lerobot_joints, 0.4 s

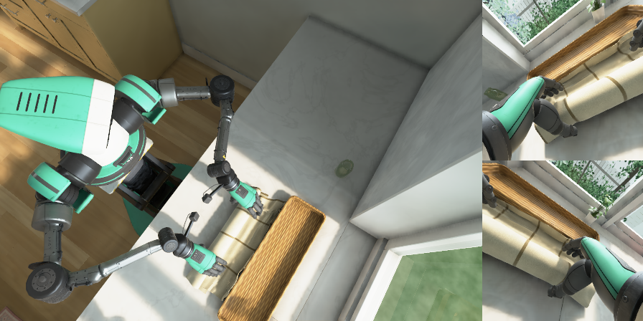R joints 115 45 -109 108 -120 59 -102, 575 -106 967, 8 10 -99, 100 -2 8, 87, tips 15 -5 124, 21 98 126, 4 97 125, -13 98 122, -28 97 106. L joints 91 46 -80 108 51 -72 69, 578 101 971, 9 -11 -99, -100 -2 -9, 87, tips 15 4 124, 21 -98 126, 4 -98 125, -12 -97 121, -27 -95 107. Torso joints 228. Base. Camera 715 -87 2082, -21 29 -93, 83 55 -2
{"right_j1.pos": 115.2, "right_j2.pos": 44.9, "right_j3.pos": -108.7, "right_j4.pos": 108.3, "right_j5.pos": -119.6, "right_j6.pos": 59.4, "right_j7.pos": -102.2, "right_grip.pos": 91, "right_thumb_x.pos": 14.8, "right_thumb_y.pos": -4.6, "right_thumb_z.pos": 124.0, "right_index_x.pos": 20.7, "right_index_y.pos": 98.0, "right_index_z.pos": 125.5, "right_middle_x.pos": 3.8, "right_middle_y.pos": 97.0, "right_middle_z.pos": 125.1, "right_ring_x.pos": -12.7, "right_ring_y.pos": 97.9, "right_ring_z.pos": 121.8, "right_little_x.pos": -27.7, "right_little_y.pos": 97.0, "right_little_z.pos": 106.2, "left_j1.pos": 91.1, "left_j2.pos": 45.5, "left_j3.pos": -80.4, "left_j4.pos": 108.0, "left_j5.pos": 50.9, "left_j6.pos": -72.1, "left_j7.pos": 68.7, "left_grip.pos": 90, "left_thumb_x.pos": 15.1, "left_thumb_y.pos": 4.2, "left_thumb_z.pos": 124.0, "left_index_x.pos": 21.0, "left_index_y.pos": -97.7, "left_index_z.pos": 125.7, "left_middle_x.pos": 3.7, "left_middle_y.pos": -97.6, "left_middle_z.pos": 125.4, "left_ring_x.pos": -12.4, "left_ring_y.pos": -97.4, "left_ring_z.pos": 121.5, "left_little_x.pos": -27.2, "left_little_y.pos": -95.0, "left_little_z.pos": 106.9, "t1.pos": 228.1, "forward.pos": 0.0, "left.pos": 0.0, "turn_left.pos": 0.0}

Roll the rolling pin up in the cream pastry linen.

{"right_j1.pos": 119.5, "right_j2.pos": 37.8, "right_j3.pos": -108.4, "right_j4.pos": 108.3, "right_j5.pos": -127.1, "right_j6.pos": 63.5, "right_j7.pos": -94.3, "right_grip.pos": 91, "right_thumb_x.pos": 14.9, "right_thumb_y.pos": -4.3, "right_thumb_z.pos": 124.0, "right_index_x.pos": 20.8, "right_index_y.pos": 97.2, "right_index_z.pos": 125.5, "right_middle_x.pos": 3.8, "right_middle_y.pos": 97.2, "right_middle_z.pos": 125.1, "right_ring_x.pos": -12.7, "right_ring_y.pos": 98.1, "right_ring_z.pos": 121.8, "right_little_x.pos": -27.5, "right_little_y.pos": 98.3, "right_little_z.pos": 105.3, "left_j1.pos": 97.0, "left_j2.pos": 53.6, "left_j3.pos": -76.2, "left_j4.pos": 110.6, "left_j5.pos": 60.0, "left_j6.pos": -76.4, "left_j7.pos": 59.7, "left_grip.pos": 91, "left_thumb_x.pos": 15.1, "left_thumb_y.pos": 4.2, "left_thumb_z.pos": 123.9, "left_index_x.pos": 21.0, "left_index_y.pos": -97.6, "left_index_z.pos": 125.7, "left_middle_x.pos": 3.8, "left_middle_y.pos": -98.3, "left_middle_z.pos": 125.3, "left_ring_x.pos": -12.3, "left_ring_y.pos": -97.4, "left_ring_z.pos": 121.7, "left_little_x.pos": -27.9, "left_little_y.pos": -98.2, "left_little_z.pos": 105.4, "t1.pos": 228.4, "forward.pos": 0.0, "left.pos": 0.0, "turn_left.pos": 0.0}
